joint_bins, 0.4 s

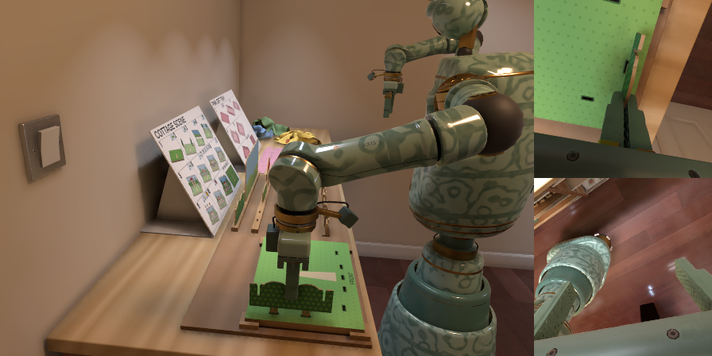R joints 31 121 -19 138 -92 89 -173, 284 -384 231, -1 0 -100, 0 -100 0, 110. L joints 77 98 -87 78 122 -88 22, 306 679 75, -1 0 -100, -29 96 0, 2. Torso joints 317. Base. Camera 143 1210 461, 35 -88 -32, -92 -39 3

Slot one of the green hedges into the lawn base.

127 128 129 128 128 128 128 255 127 127 127 129 127 131 129 0 128 128 128 128
